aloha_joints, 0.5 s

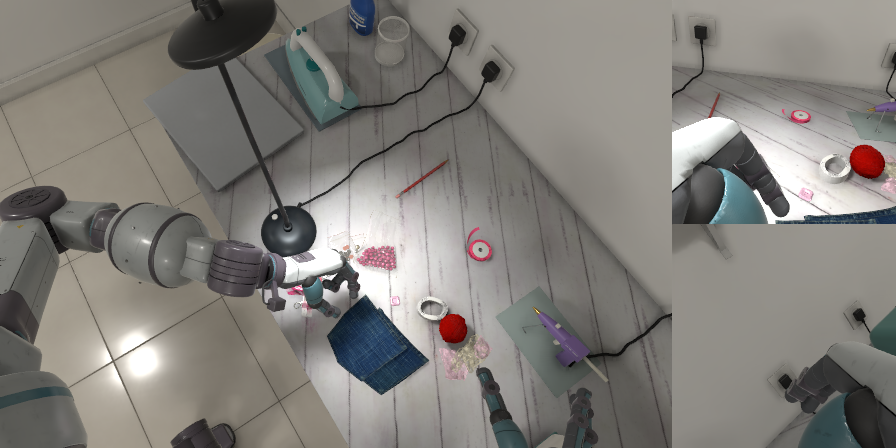R joints 52 24 -16 135 5 -76 101, 730 -131 281, 67 63 -38, 70 -72 4, 119, tips 21 -14 152, 30 130 154, 6 130 155. L joints 40 57 -23 138 35 -62 84, 587 162 92, 13 -60 -79, -97 -26 3, 17, tips 22 -32 153, 23 -84 155, 9 -54 93. Torso joints 379. Camera 469 33 986, 20 29 -94, 84 -54 2
[0.698, 0.993, -0.405, 2.406, 0.614, -1.083, 1.462, 0.14, 0.022, -0.032, 0.153, 0.023, -0.084, 0.155, 0.009, -0.054, 0.093, 0.906, 0.422, -0.284, 2.356, 0.082, -1.333, 1.760, 1.00, 0.021, -0.014, 0.152, 0.030, 0.130, 0.154, 0.006, 0.130, 0.155, 0.379]

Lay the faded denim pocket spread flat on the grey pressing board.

[0.668, 0.954, -0.414, 2.393, 0.535, -1.054, 1.442, 0.12, 0.022, -0.034, 0.153, 0.023, -0.081, 0.155, 0.009, -0.054, 0.093, 0.904, 0.422, -0.284, 2.355, 0.082, -1.330, 1.760, 1.00, 0.021, -0.014, 0.152, 0.030, 0.130, 0.154, 0.006, 0.130, 0.155, 0.379]
